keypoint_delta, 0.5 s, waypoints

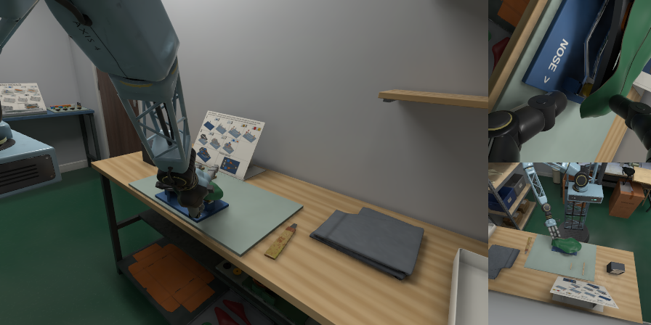R -126 427 733, 8 74 67, 10 -68 73, 47, tips 0 -15 176, 30 125 157, 0 55 178, -30 124 157. Base. Camera 514, 1 36 93, 100 -4 0

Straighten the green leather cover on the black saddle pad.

R496509522516486518522484503t500500500i500500500m500500501r500500500 B500500500
